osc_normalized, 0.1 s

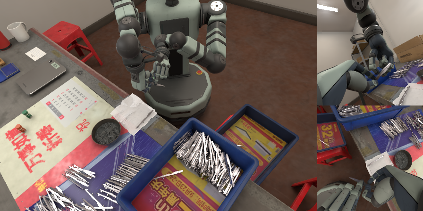R 521 -124 814, -57 37 -74, 62 -39 -68, 0, tips 15 31 90, 16 46 91, 6 37 56, -9 35 50. L 518 -106 811, 74 -32 -60, -67 -30 -68, 0, tips 13 -32 104, 15 -44 105, 6 -37 58, -8 -34 52. Camera 1034 -54 1348, -60 -7 -80, 4 99 -12

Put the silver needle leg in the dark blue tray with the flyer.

[0.000, 0.000, 0.000, 0.000, 0.000, 0.000, 1.00, 0.000, -0.006, 0.000, 0.000, 0.006, 0.000, 0.000, 0.000, 0.000, 0.000, 0.000, 0.000, 0.000, 0.000, 0.000, 0.000, 0.000, 0.000, 1.00, 0.000, 0.000, 0.000, 0.000, 0.000, 0.000, 0.000, 0.000, -0.007, 0.000, 0.000, 0.000]
